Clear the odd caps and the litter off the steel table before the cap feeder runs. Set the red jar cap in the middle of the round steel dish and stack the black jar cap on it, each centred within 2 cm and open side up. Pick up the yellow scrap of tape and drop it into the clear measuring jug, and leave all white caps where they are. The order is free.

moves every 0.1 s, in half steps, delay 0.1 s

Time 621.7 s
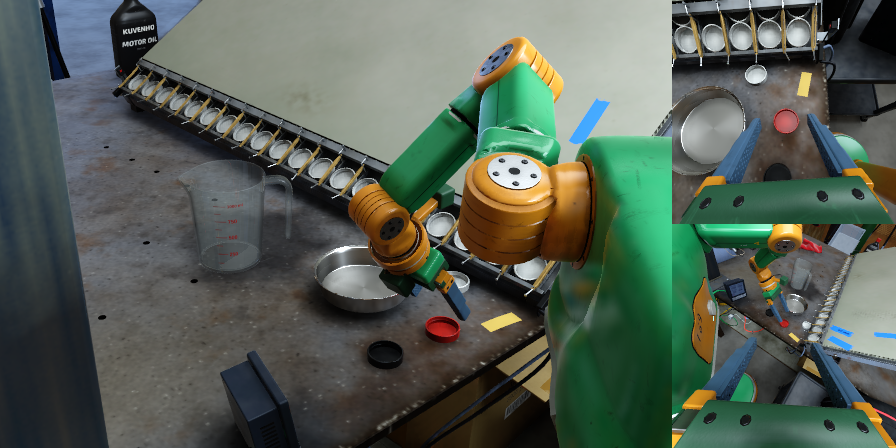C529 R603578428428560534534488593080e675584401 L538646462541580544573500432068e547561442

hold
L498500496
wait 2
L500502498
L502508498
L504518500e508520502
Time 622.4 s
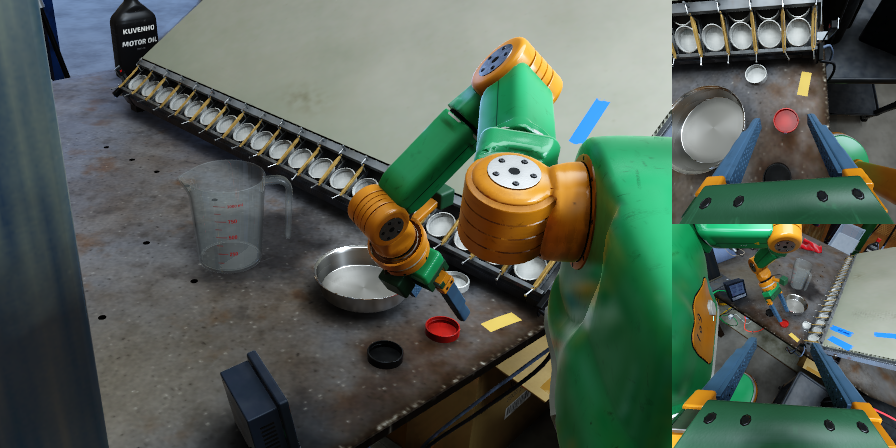C529 R603578428428560534534488593080e675584401 L537646462541580544573500432068e547561442

L506532504e514538501
L510544506
L510542508
L506532506
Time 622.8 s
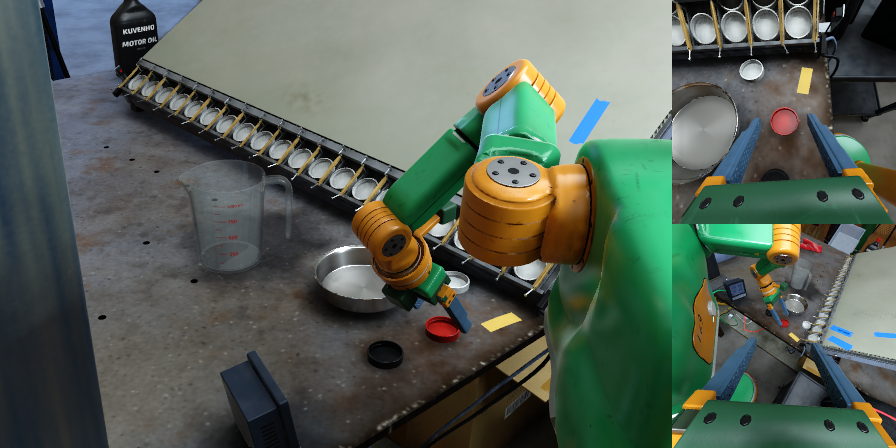C529 R603579428428560534534488593080e676584401 L539652463541580544573499432068e549568442

L502522504
L500516502
L500508500
L500504498
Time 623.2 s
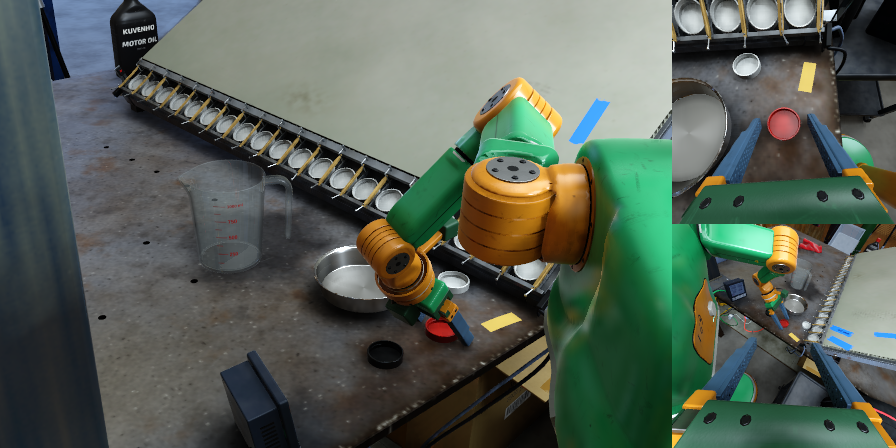C529 R603578428428560534534488593080e676584401 L540658464542580544573500432068e548572442

hold
L500504498500500502496
hold
L498504500502498502496
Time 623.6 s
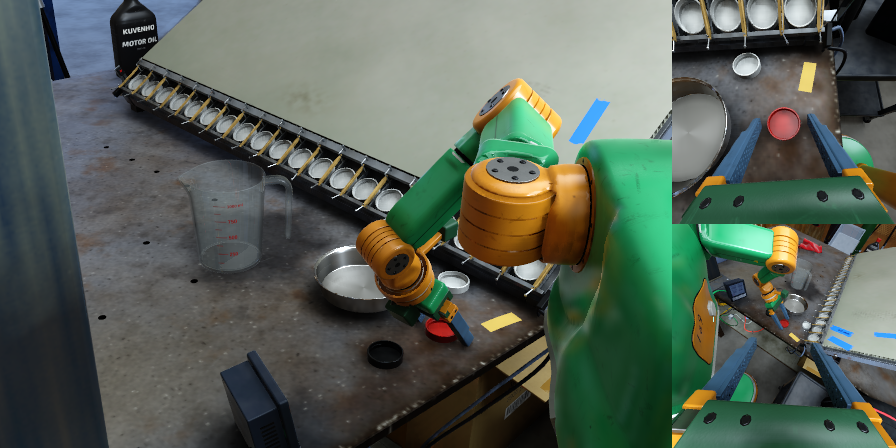C529 R603578428428560534534488593080e676584401 L541658464542580544573499432065e548572442

hold
L496504502500500502496
hold
L494504504500500502496
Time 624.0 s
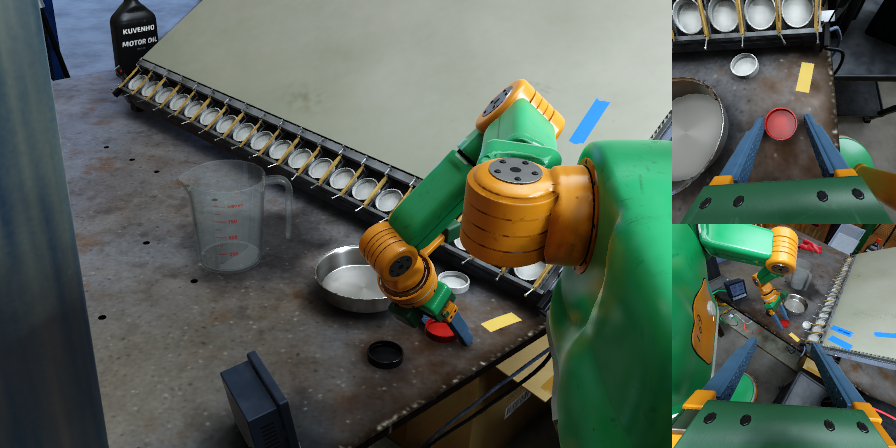C529 R603578428428560534534488593080e676584401 L541658463541580544573499432058e549572442

hold
L496504502502498502496
hold
L496504502502500502496
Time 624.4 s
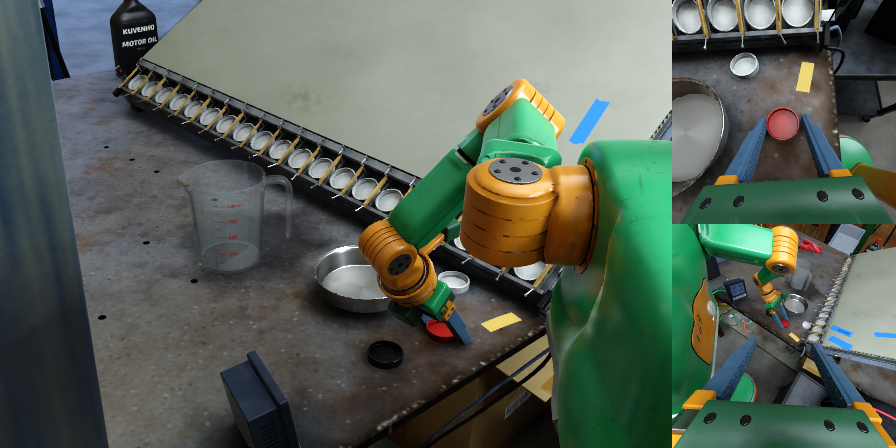C529 R603578428428560534534488593080e676584401 L541658463541580544573499432051e549572442

hold
L496504502500500500496
hold
L496502502500498502500
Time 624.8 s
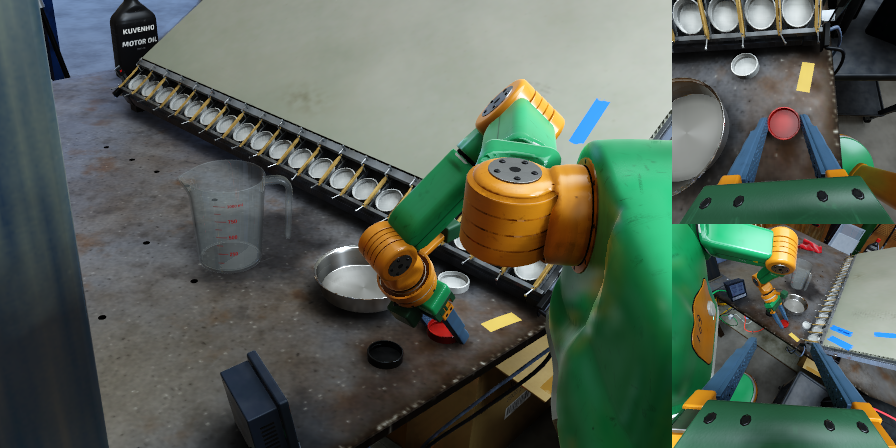C529 R603578428428560534534488593080e676584401 L541658464542580544573500432047e549572442

L494494502500496502500
L492480504500494500500
L488456506500488500500
L482440513502482500500
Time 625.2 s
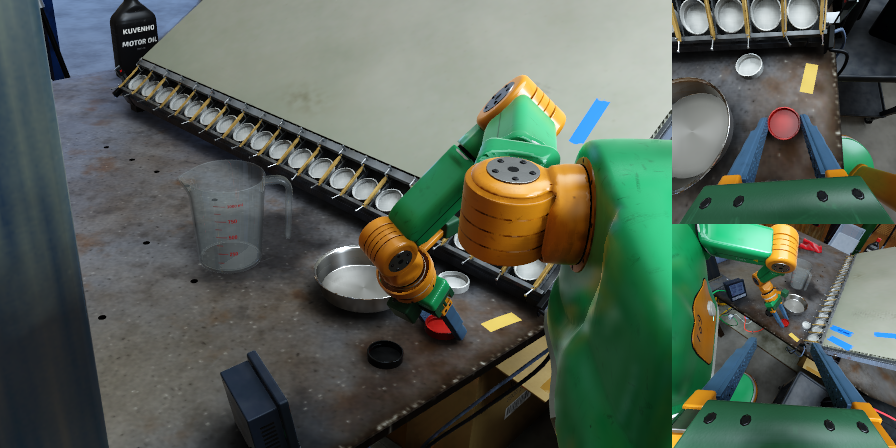C529 R603579428428560534534488593080e676584401 L540656465540580545575500434047e549570442

L461438530502474498500
L438450548500466498500e476456499
L422476563500466498500e462478505
L415498567502468500500e458506510
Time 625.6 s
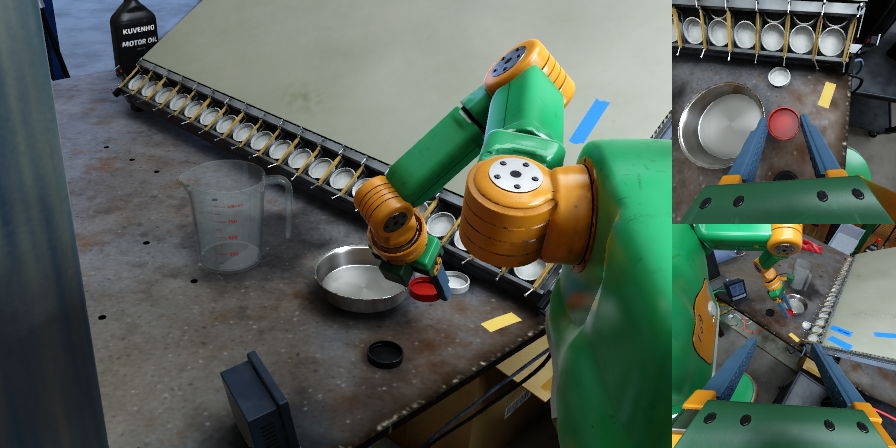C529 R603578428428560534534488593080e676584401 L534645470533580550584500446047e548560441

L420508561502472502500e466520509
L436506549502478504500e480526507
L457502532502484504500e490524504
L477500517502490502500
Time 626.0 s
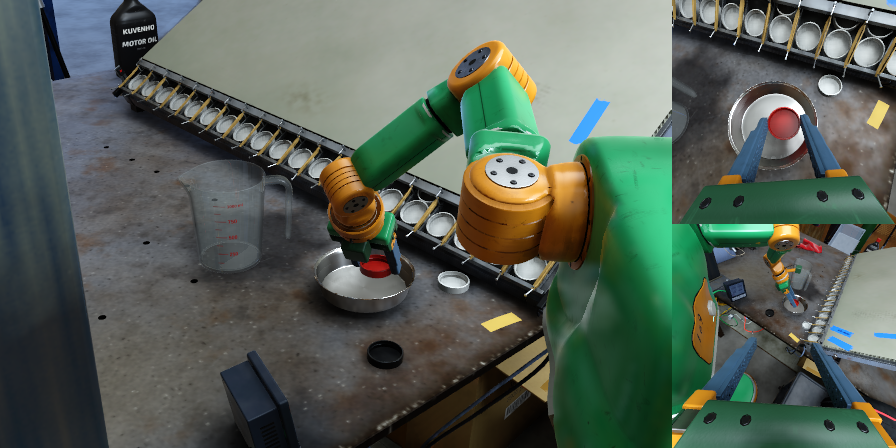C529 R603578428428560534534488593080e676584401 L516645485521580556594499466047e541563443

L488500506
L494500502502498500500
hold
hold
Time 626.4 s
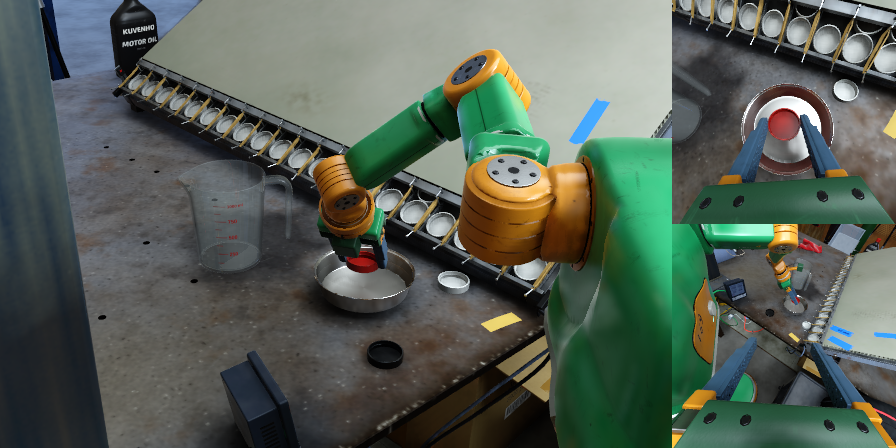C529 R603578428428560534534488593080e676584401 L513645488518580558596500471047e540565443

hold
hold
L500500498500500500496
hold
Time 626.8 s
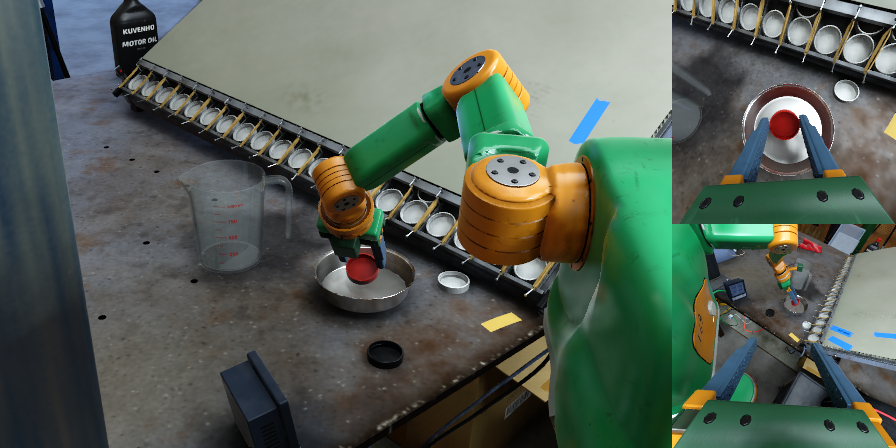C529 R603578428428560534534488593080e676584401 L513645488518580558596500471044e540565443

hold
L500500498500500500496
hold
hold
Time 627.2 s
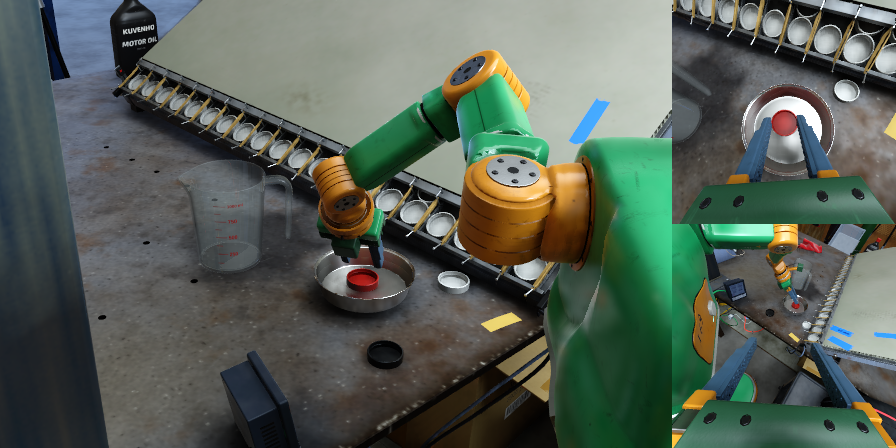C529 R603578428428560534534488593080e676584401 L513645488518580558596500471037e539565443

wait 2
L500498496500500500527
hold
L500500498
hold
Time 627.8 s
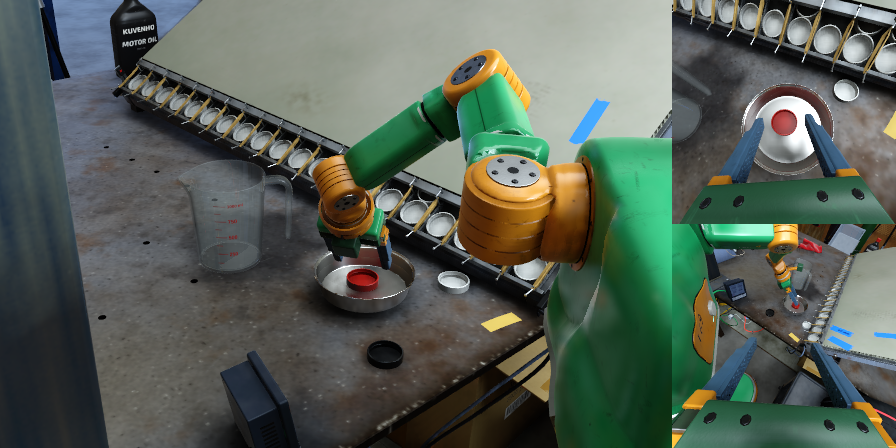C529 R603578428428560534534488593080e676584401 L513645488518580558596500471064e540565443

L500502498
L500506500
L500514502
L500526504e502528502
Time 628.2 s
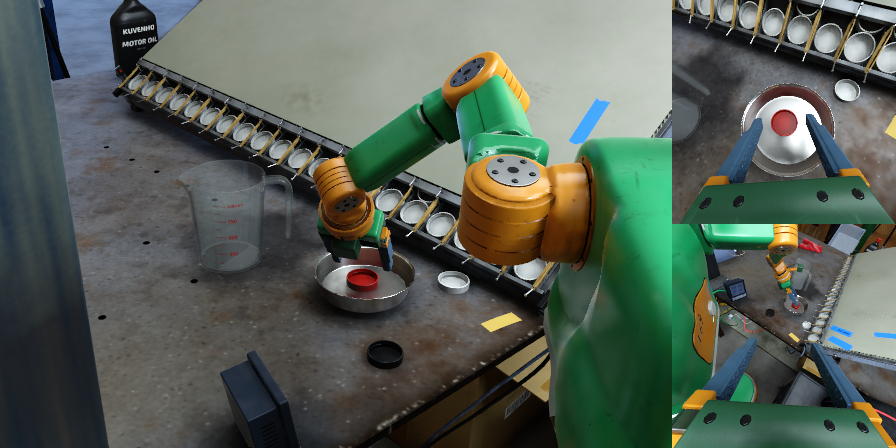C529 R603578428428560534534488593080e676584401 L513646488518580558596500471064e539565443

L500534504e506540504
L502530506
L502522506
L502516502
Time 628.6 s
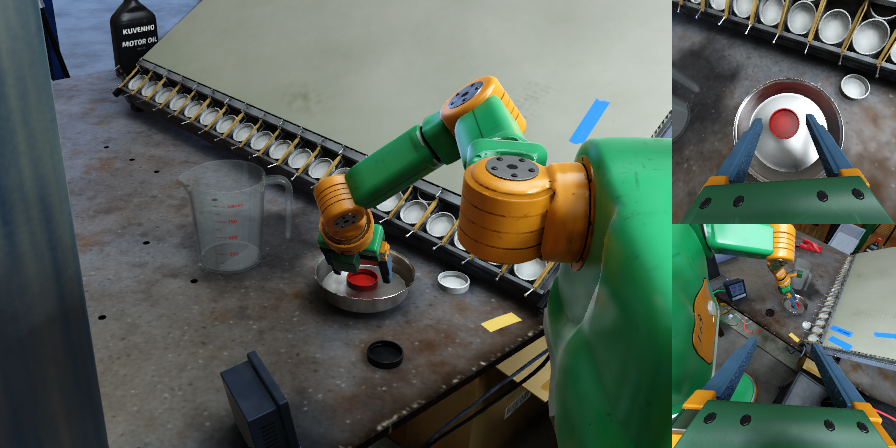C529 R603578428428560534534488593080e676584401 L513653490518580557596500471064e540572444

L500512500
hold
hold
L500502498500500500496
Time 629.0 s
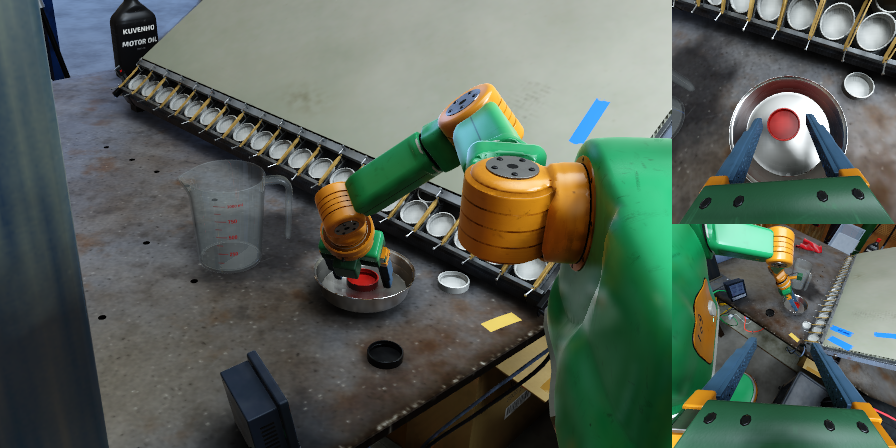C529 R603578428428560534534488593080e676584401 L514655491518580558596500471064e539574444

hold
L498502498500500502496
hold
L498502500500500500496
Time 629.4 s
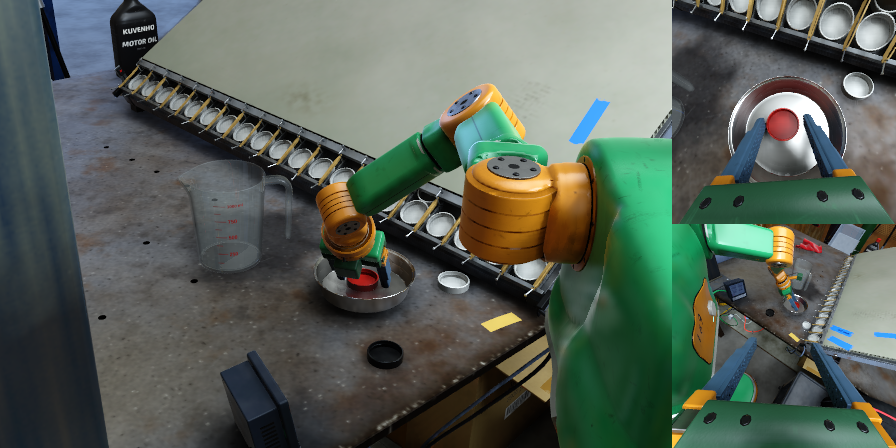C529 R603578428428560534534488593080e676584401 L514655490518580558596500471056e539574444

hold
L498502500500500500496
hold
L498502498500500502496
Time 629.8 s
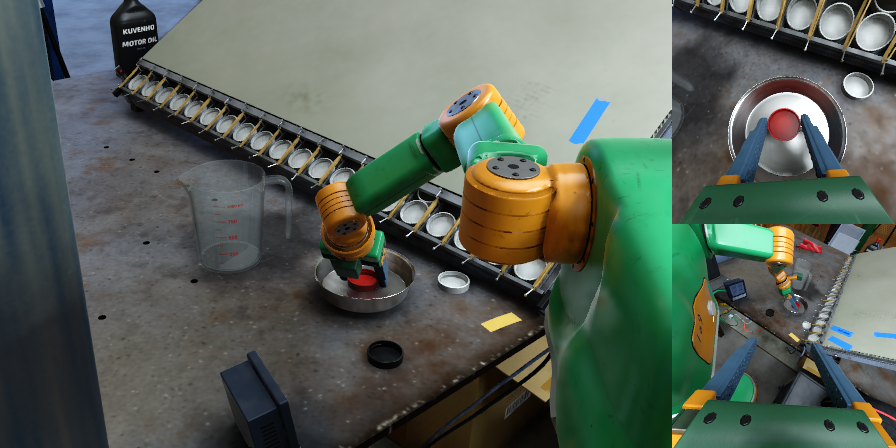C529 R603578428428560534534488593080e676584401 L514655491518580558596500471049e539574444

hold
hold
L498498498
L498490498500500500496
L498478498
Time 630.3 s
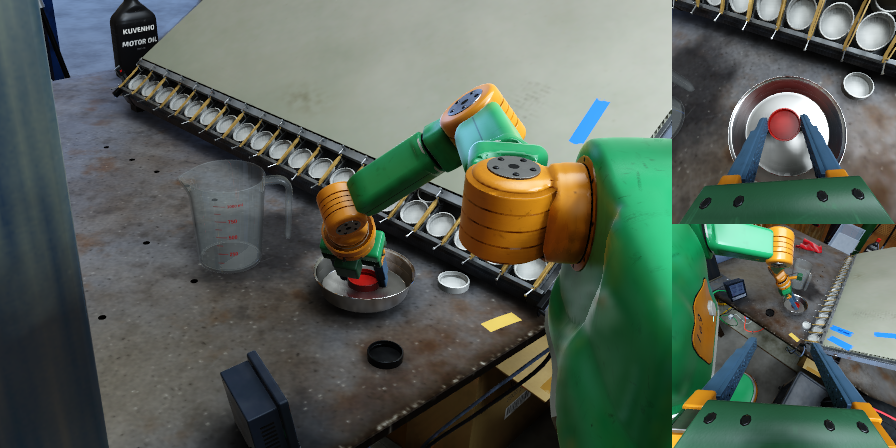C529 R603578428428560534534488593080e676584401 L514655490517580558596500471047e540574444

L500468494
L504470490
L504482488
L502492490
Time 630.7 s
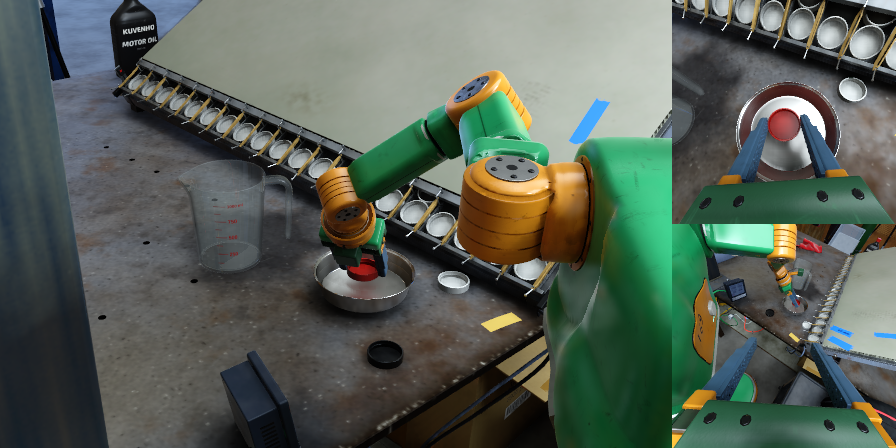C529 R603578428428560534534488593080e676584401 L513650490517580558596500471047e541570444

hold
hold
hold
L500500496
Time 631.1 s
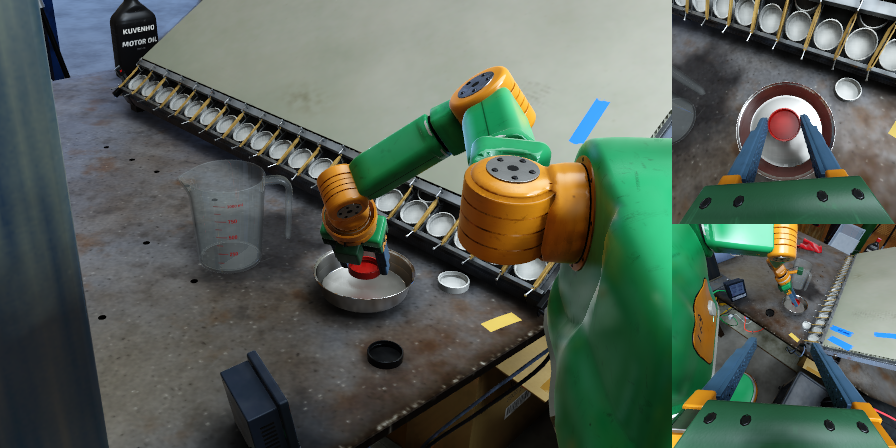C529 R603578428428560534534488593080e676584401 L514648489517580558596500471047e542569444

hold
hold
hold
L500508498
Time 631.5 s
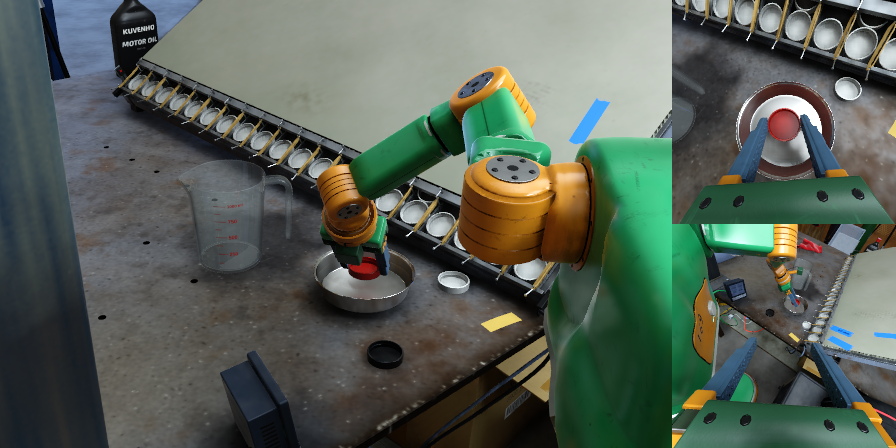C529 R603578428428560534534488593080e676584401 L514648488517580558596500471047e542569444

L498516498
L498522496
L500526496
L500522498
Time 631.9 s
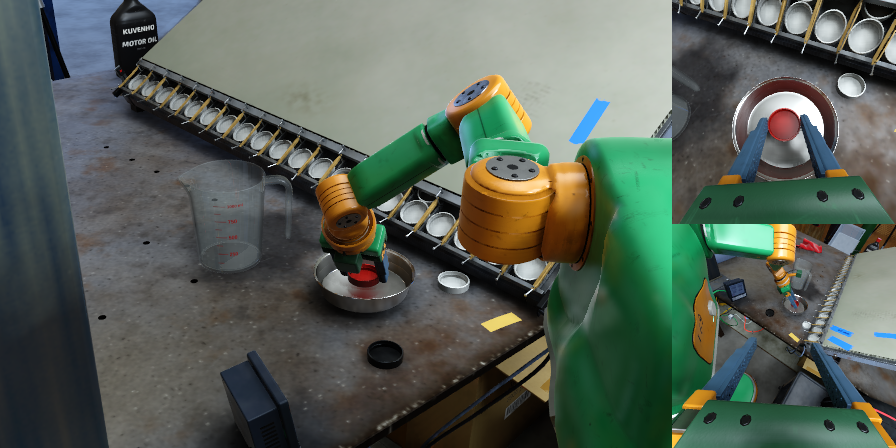C529 R603578428428560534534488593080e676584401 L514652488518580558596500471047e541572444

L500514498500500500513
L498506498
hold
hold
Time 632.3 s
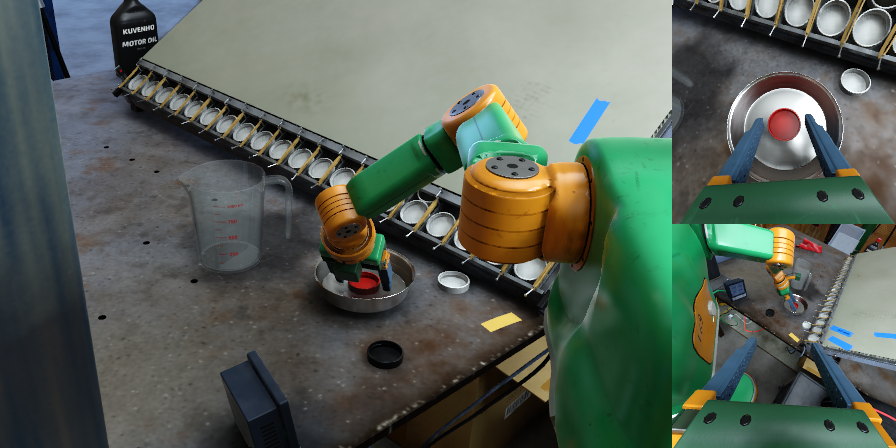C529 R603578428428560534534488593080e676584401 L514655488518580558596500471060e540574444

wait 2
L500492496
L500482494
L500464490498502502500
L499450482496504502508e508456498
